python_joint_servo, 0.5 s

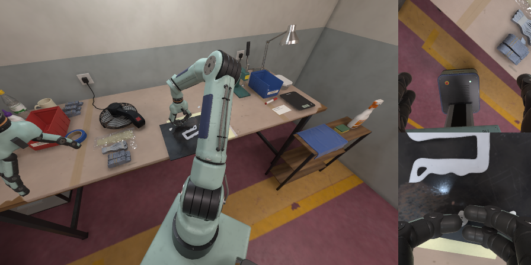R joints 78 25 39 97 -56 63 -93, 400 -662 31, 1 0 -100, 59 81 0, 1, tips 0 -15 158, 15 8 160, -15 8 160. L joints -44 44 -9 65 -41 101 98, 565 -96 268, 0 0 -100, 0 -100 0, 152, tips 0 92 177, 15 -91 178, -15 -91 178. Torso joints 519. Camera 2 -72 704, 28 -61 -74, -91 -41 0
right.servo_j([1.359, 0.441, 0.689, 1.699, -0.969, 1.103, -1.627])
right.gripper.move(0.001)
right.move_thumb(0.000, -0.015, 0.158)
right.move_index(0.015, 0.008, 0.160)
right.move_middle(-0.015, 0.008, 0.160)
left.servo_j([-0.766, 0.761, -0.157, 1.138, -0.717, 1.764, 1.702])
left.gripper.move(0.152)
left.move_thumb(0.000, 0.092, 0.177)
left.move_index(0.015, -0.091, 0.178)
left.move_middle(-0.015, -0.091, 0.178)
torso.move(0.519)

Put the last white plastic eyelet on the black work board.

right.servo_j([1.363, 0.460, 0.672, 1.731, -0.973, 1.050, -1.594])
right.gripper.move(0.000)
right.move_thumb(0.000, -0.009, 0.154)
right.move_index(0.015, 0.003, 0.157)
right.move_middle(-0.015, 0.003, 0.157)
left.servo_j([-0.766, 0.761, -0.157, 1.139, -0.716, 1.762, 1.704])
